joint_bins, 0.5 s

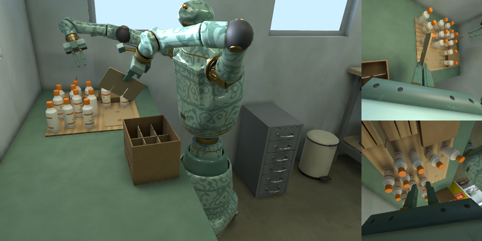R joints 117 37 -109 31 -103 141 -137, 589 -379 243, -17 47 -87, -96 10 24, 22. L joints 162 49 -135 122 141 -44 44, 471 129 301, 33 -56 -76, -39 -81 43, 2. Torso joints 261. Base. Camera 719 1154 617, -39 -82 -43, -91 41 4

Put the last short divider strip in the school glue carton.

131 131 121 129 101 74 143 51 122 130 150 106 157 14 187 0 128 128 128 128
